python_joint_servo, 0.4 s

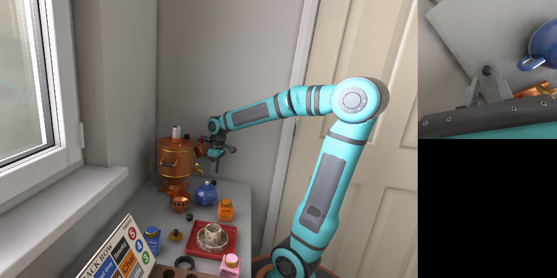R joints 11 -11 127 0 64 -22, 496 -83 69, 0 0 -100, -19 98 0, 34. Camera -66 806 558, 54 -79 -30, -81 -58 8
arm.servo_j([0.189, -0.197, 2.219, 0.003, 1.120, -0.382])
arm.gripper.move(0.034)

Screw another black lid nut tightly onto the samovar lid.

arm.servo_j([0.191, -0.164, 2.277, 0.003, 1.030, -0.384])
